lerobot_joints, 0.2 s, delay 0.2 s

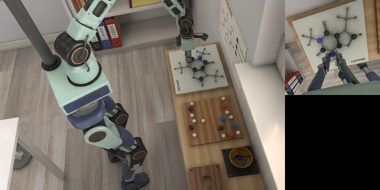R joints -14 53 -21 103 35 30 -8, 518 -16 68, 0 1 -100, -37 -93 -1, 21. Torso joints 420. Base. Camera 30 -906 1260, 13 57 -81, 88 -44 -16
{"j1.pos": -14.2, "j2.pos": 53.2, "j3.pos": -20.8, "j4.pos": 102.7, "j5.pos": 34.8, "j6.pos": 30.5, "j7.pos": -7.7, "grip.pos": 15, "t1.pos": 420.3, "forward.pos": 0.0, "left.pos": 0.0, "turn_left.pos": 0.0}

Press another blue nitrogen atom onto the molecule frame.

{"j1.pos": -13.3, "j2.pos": 55.0, "j3.pos": -19.7, "j4.pos": 102.2, "j5.pos": 35.4, "j6.pos": 29.0, "j7.pos": -8.4, "grip.pos": 0, "t1.pos": 420.3, "forward.pos": -0.1, "left.pos": -0.1, "turn_left.pos": 0.0}
